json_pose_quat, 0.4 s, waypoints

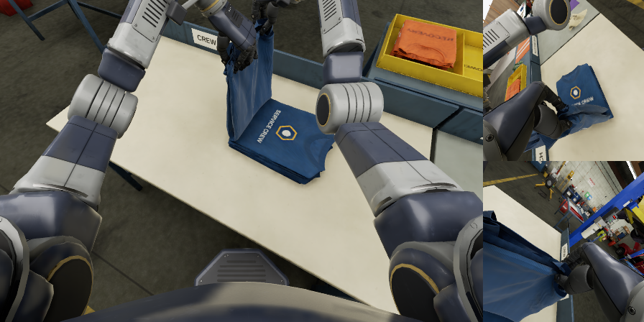R 751 -59 342, 20 12 -97, 62 76 22, 4, tips 20 38 124, 22 60 127, 4 55 126, -13 50 122, -28 50 109. L 572 15 342, 17 8 -98, 27 96 12, 5, tips 14 -29 124, 21 -47 125, 8 -49 125, -12 -47 122, -28 -88 110. Base. Head 0 60. Camera 103 0 684, 49 0 -87, 0 -100 0
{"right": {"position": [0.751, -0.059, 0.342], "rotation": [0.074, 0.338, 0.934, 0.090], "gripper": 0.004, "thumb": [0.020, 0.038, 0.124], "index": [0.022, 0.060, 0.127], "middle": [0.004, 0.055, 0.126], "ring": [-0.013, 0.050, 0.122], "little": [-0.028, 0.050, 0.109]}, "left": {"position": [0.572, 0.015, 0.342], "rotation": [0.079, 0.140, 0.986, 0.051], "gripper": 0.005, "thumb": [0.014, -0.029, 0.124], "index": [0.021, -0.047, 0.125], "middle": [0.008, -0.049, 0.125], "ring": [-0.012, -0.047, 0.122], "little": [-0.028, -0.088, 0.110]}, "base": [0.000, 0.000, 0.000], "head": [-0.001, 1.050]}

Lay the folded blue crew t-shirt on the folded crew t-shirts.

{"right": {"position": [0.739, -0.082, 0.329], "rotation": [0.067, 0.339, 0.933, 0.095], "gripper": 0.000, "thumb": [0.020, 0.074, 0.105], "index": [0.019, 0.032, 0.115], "middle": [0.005, 0.044, 0.120], "ring": [-0.013, 0.048, 0.121], "little": [-0.027, 0.050, 0.109]}, "left": {"position": [0.561, -0.005, 0.328], "rotation": [0.080, 0.142, 0.984, 0.068], "gripper": 0.000, "thumb": [0.019, -0.067, 0.106], "index": [0.018, -0.027, 0.114], "middle": [0.005, -0.039, 0.120], "ring": [-0.011, -0.043, 0.119], "little": [-0.028, -0.089, 0.110]}}
